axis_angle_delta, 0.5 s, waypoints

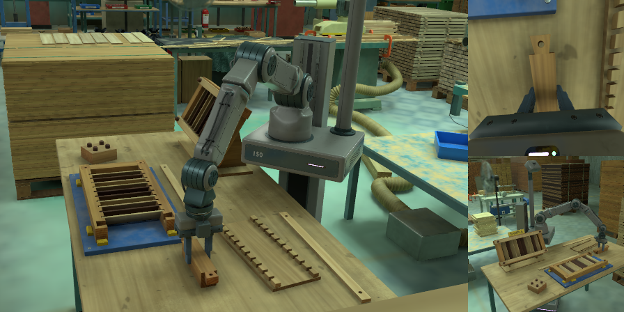R 681 -15 37, 0 0 -100, -72 69 0, 39. Base. Camera 1730 534 754, -86 -38 -35, -42 91 4

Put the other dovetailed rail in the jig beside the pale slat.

position: -1.1 -4.5 6.0; rotation: 0.02 0.00 1.00 17.6; gripper: 2.9
base: 0.0 0.0 0.0
